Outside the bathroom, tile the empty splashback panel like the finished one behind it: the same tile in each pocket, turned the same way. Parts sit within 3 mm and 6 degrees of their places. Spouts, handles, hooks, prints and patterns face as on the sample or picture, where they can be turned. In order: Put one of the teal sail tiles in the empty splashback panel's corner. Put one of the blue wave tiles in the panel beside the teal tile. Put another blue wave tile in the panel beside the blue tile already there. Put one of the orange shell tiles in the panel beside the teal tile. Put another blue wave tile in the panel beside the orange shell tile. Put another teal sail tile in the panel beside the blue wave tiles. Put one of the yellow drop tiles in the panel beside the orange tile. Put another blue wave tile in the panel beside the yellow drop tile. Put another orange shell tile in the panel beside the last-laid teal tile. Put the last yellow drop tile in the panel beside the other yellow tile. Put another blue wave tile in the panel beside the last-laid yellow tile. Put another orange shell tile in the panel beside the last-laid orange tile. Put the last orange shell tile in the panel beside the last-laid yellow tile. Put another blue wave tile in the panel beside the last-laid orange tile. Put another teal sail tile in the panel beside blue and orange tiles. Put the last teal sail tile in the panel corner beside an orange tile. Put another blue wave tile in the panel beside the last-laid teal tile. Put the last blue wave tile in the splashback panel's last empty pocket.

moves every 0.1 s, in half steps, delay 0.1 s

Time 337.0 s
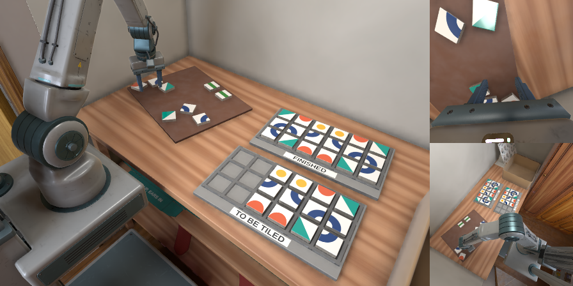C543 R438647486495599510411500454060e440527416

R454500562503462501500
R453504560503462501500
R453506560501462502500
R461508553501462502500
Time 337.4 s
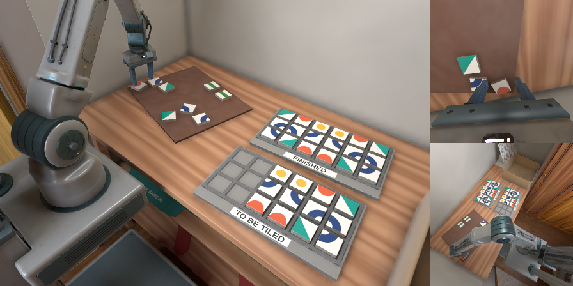C543 R428647499491599509427500432060e441534424

R466510544501464502500
R475514530503470501500e513532527
R484516519503476501500
hold
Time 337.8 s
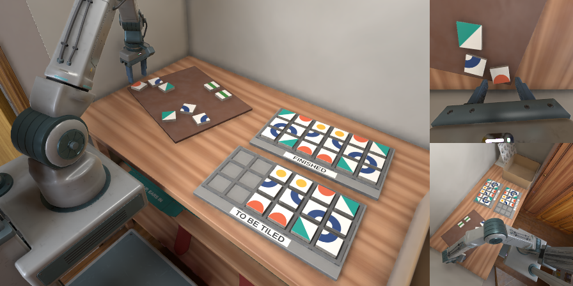C543 R422649508489599507446500416060e442541432

R499502503500496500500
hold
R500500500
R502504499501500502500
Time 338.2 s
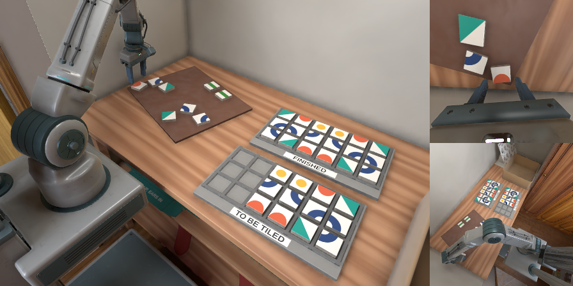C543 R421650508488599507449500414060e443543433

R501520497502498506500
R501538497506496508500
R502540499505498507500
R500526500
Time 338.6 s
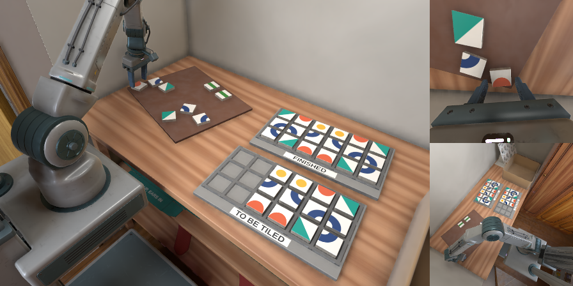C543 R422656508484598509451500413060e447546434

R500514500
R500506500
R500502500
hold
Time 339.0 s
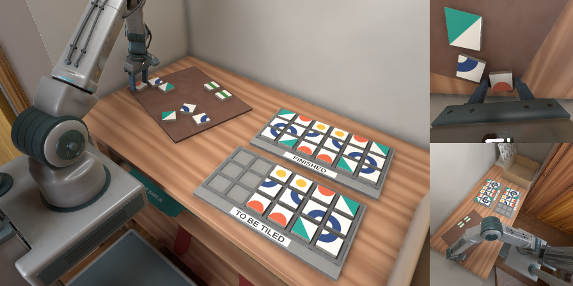C543 R421658508484598510450500413060e447547435

R500500500500500500460
R500500500500500500460
R500500500500500500460
R500500500500500500490
R500492500500500500490
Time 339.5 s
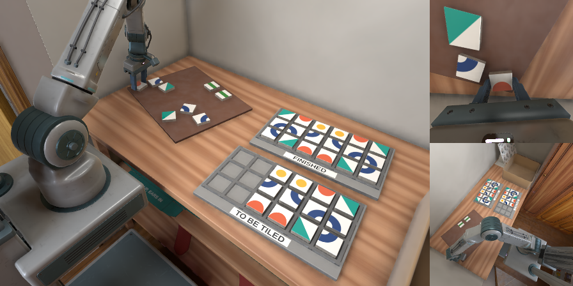C543 R421658508484598510450500413047e447547435

R500478500500500500490
R510460492500504500500
R523450477500514500500
R543452456500522500500
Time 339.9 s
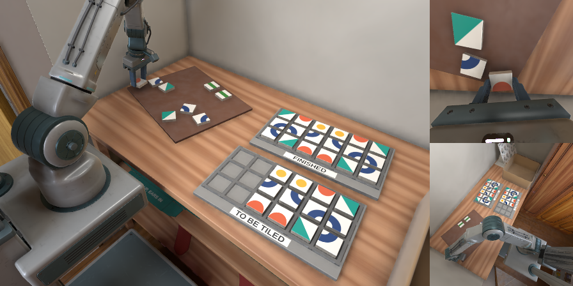C543 R423653507484598510449500414047e447545433

R563466437500528500500
R575482426500532500500
R580494422498532501500
R578498422498532501500
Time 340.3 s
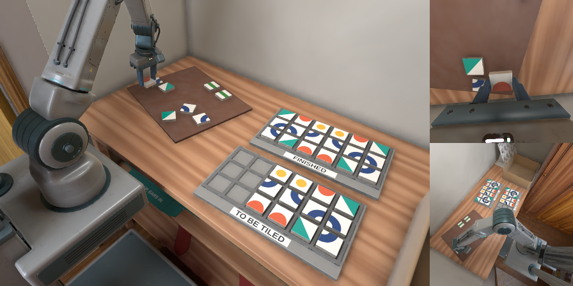C543 R438647492487598514430500429047e450532417

R578500422500532500500
R580498422500532500500
R580498422500532500500
R580500422500532500500
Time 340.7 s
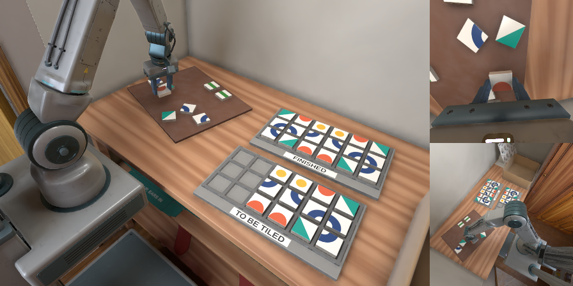C543 R455647476490598517415500448047e453526405

R578500421498532501500
R578500422498530501500
R580500422500530500500
R579500420500532500500
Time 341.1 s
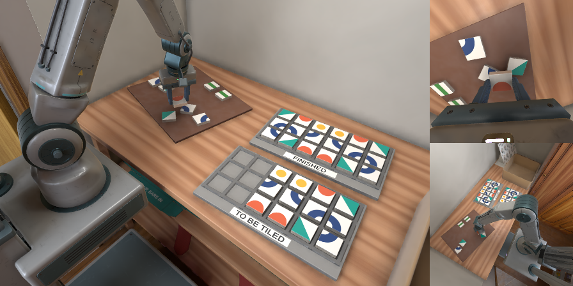C543 R470647461493598518406500465047e455524397

R578498422500532500500
R578500422499532498500
R580500422499532498500
R579500420500532500500
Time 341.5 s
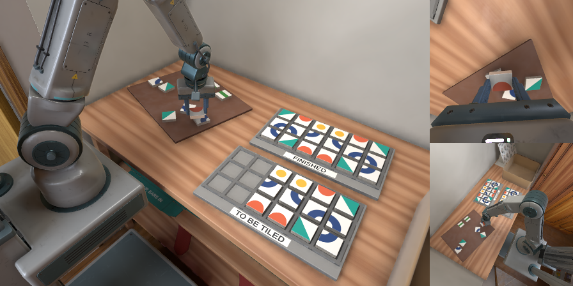C543 R487647445498598519401500488047e458522388

R580500422500532500500
R580500422498532501500
R578500422498532501500
R578500421500532500500
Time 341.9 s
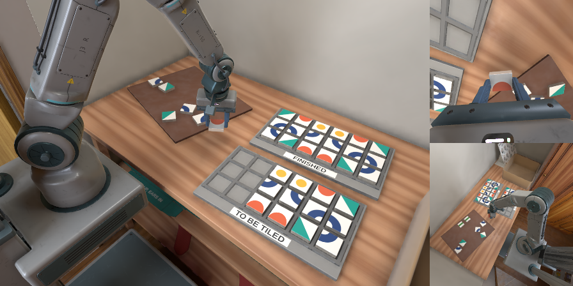C543 R504647428502598519401499512047e461522380

R579500420499532498500
R579500420499532498500
R580502422500532500500
R575506426500532500500
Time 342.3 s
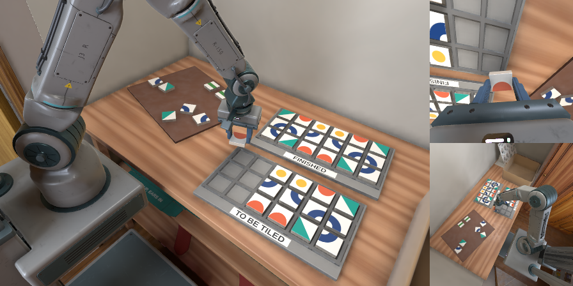C543 R521647412506598518406500535047e465524373

R566510434500532500500
R550514449499528498500
R534518467499524498500
R518514482499516498500
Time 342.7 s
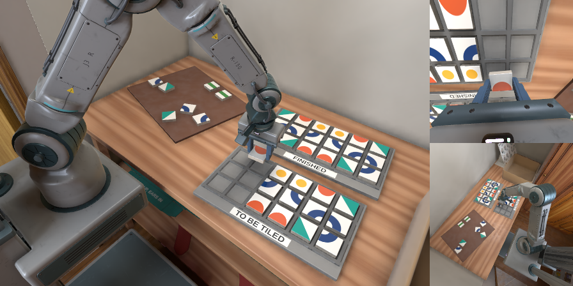C543 R533649399510598516416500554047e471527369

R506506493
hold
hold
hold
R498518501
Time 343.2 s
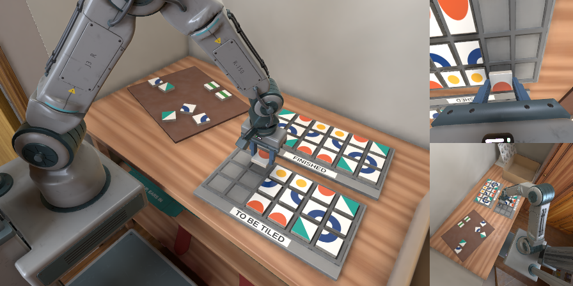C543 R535651397511598516419500558047e472528369

R498534501
R498536501
R499524498500498500500
R499512498
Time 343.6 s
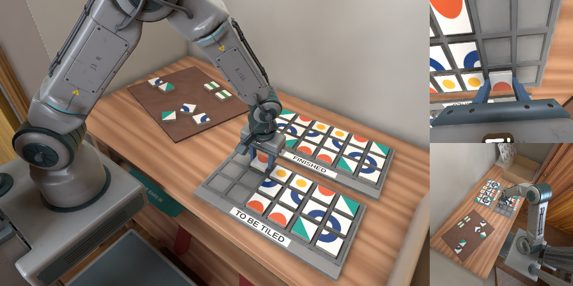C543 R535656398511598516419500558047e476531370

R500506500500500500510
R500504500500500500504
R498498501
R500486500
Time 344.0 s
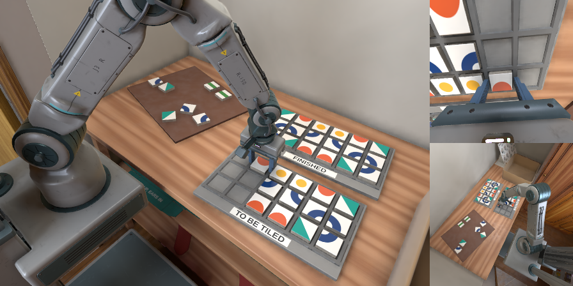C543 R535658397511598516418500558051e477532370

R497472503
R487460516498498501500
R472454533497494503500
R454464556495490504500
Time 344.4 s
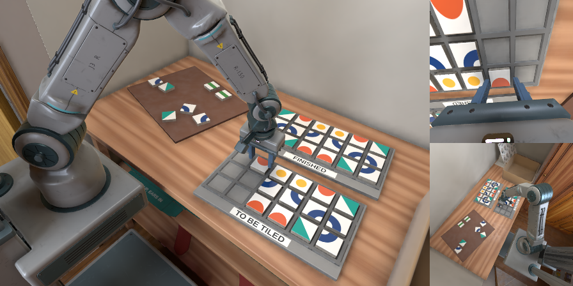C543 R534653399511598516418500557051e473529370

R441478572495488504509
R436488580494488502500
R433494579494488502500
R433498579494490502500
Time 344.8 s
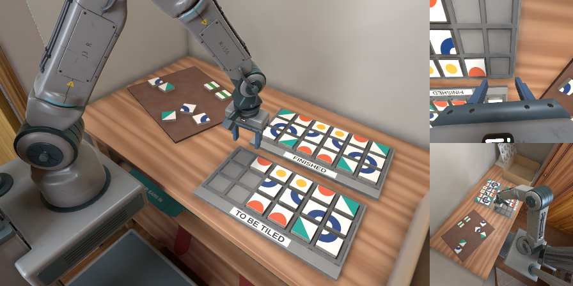C543 R522647412508599513414500551060e466524378

R433500579495490504500
R436498580497488503500
R434498581497488503500
R434500581494488502500
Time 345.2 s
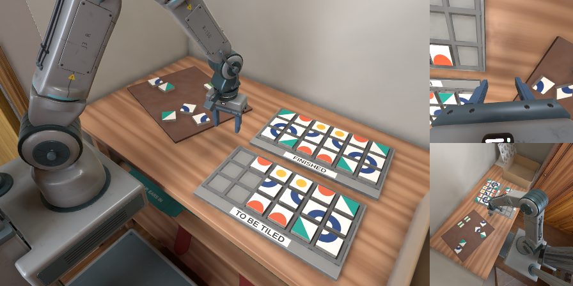C543 R508647429505599510410500543060e460523388

R434500581494488502500
R434500581494488502500
R435498579494488502500
R436500580494490502500
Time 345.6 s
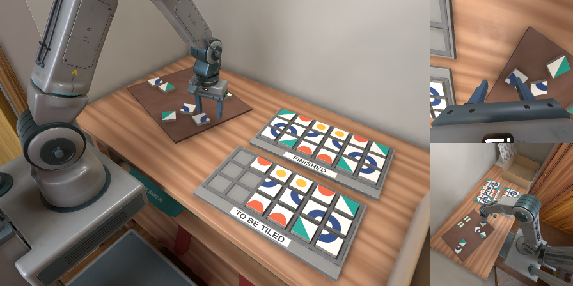C543 R494647446502600506406500535060e455524397

R435502579496490502500
R441508572496488502500
R451510559494488502500
R467516542496490502500
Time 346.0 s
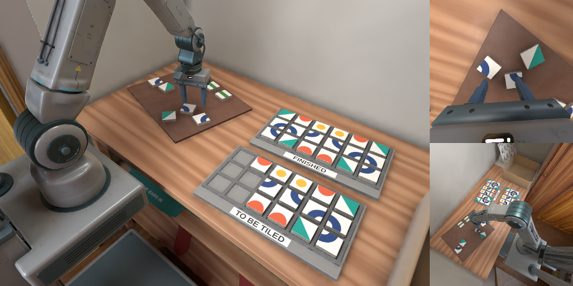C543 R480648462501600503404500528060e451526407

R479518524498492501500
R491512510498496501500
hold
R500500500
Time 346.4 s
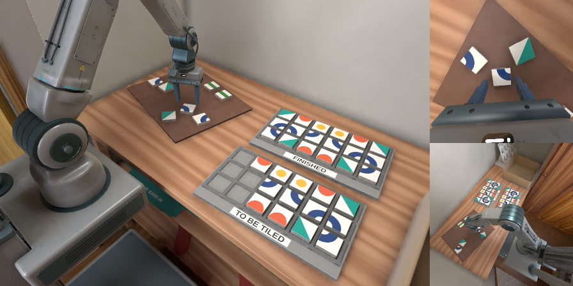C543 R475651469500600500402500522060e450529413

hold
R500502500
R500520500
R499538498
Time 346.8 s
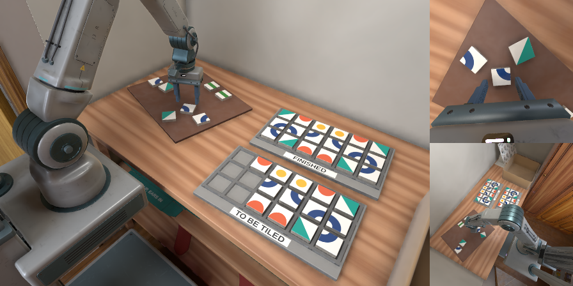C543 R475651469500600500403500522060e450529413

R499540498
R502526499
R499514498
R500506500
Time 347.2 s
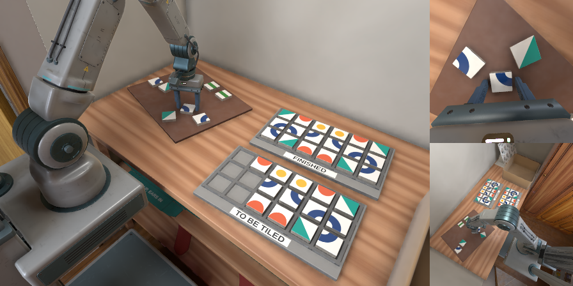C543 R475658468500600500403500522060e452533416

R500502500
hold
R500500500500500500460
R500500500500500500460
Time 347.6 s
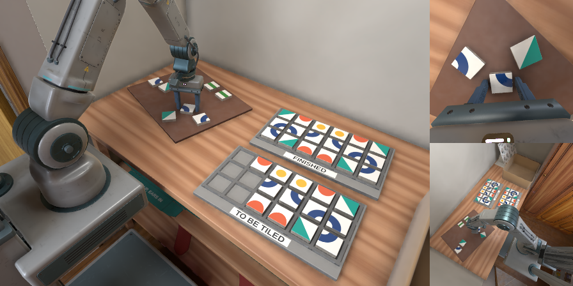C543 R475659468500600500403500522060e453533417

R500500500500500500460
R500500500500500500490
R500498500500500500490
R500484500500500500490
R501470497500502500500
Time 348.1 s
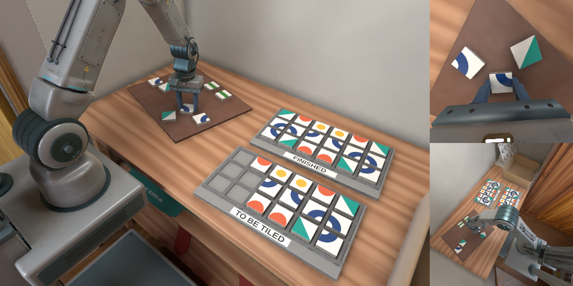C543 R475658468500600500403500522047e452533417

R512454482500504500500
R523450460500506500500
R539458436500510500500
R548474417500512500500
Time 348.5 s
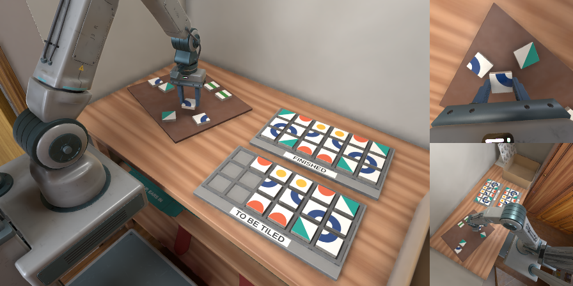C543 R478649463500600500403500525047e451528411

R555488408500512500500
R556496404500512500500
R556500404500512500500
R556500405500512500500
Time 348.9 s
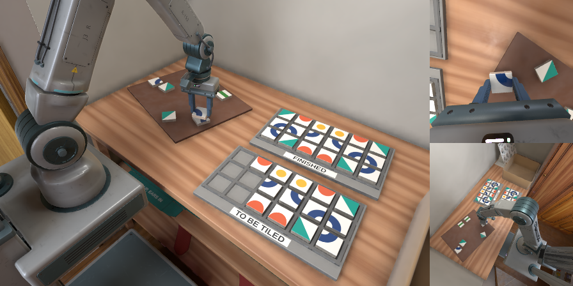C543 R491647441500600500406500535047e453523397

R556500405498510501500
R556500405500510500500
R556498405500512500500
R556498405500512500500
